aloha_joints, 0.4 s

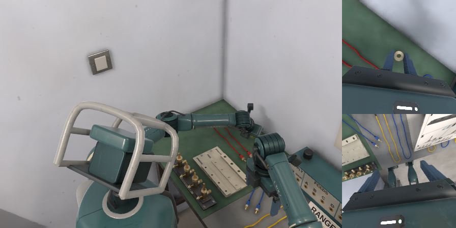R joints 99 22 -74 98 -78 108 -101, 413 -51 268, 0 0 -100, 0 -100 0, 110. L joints 70 37 -74 59 -135 64 -122, 688 371 45, 50 28 -82, 49 -87 1, 25. Torso joints 351. Base. Camera -5 -517 1096, 26 73 -64, 92 -39 -8
[1.230, 0.641, -1.291, 1.026, -2.348, 1.118, -2.126, 0.23, 1.735, 0.381, -1.291, 1.707, -1.364, 1.882, -1.761, 1.00, 0.351, 0.000, 0.000, 0.000]

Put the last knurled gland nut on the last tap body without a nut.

[1.259, 0.631, -1.295, 1.318, -2.437, 1.670, -1.460, 0.13, 1.735, 0.381, -1.292, 1.707, -1.365, 1.881, -1.761, 1.00, 0.351, 0.000, 0.000, 0.000]
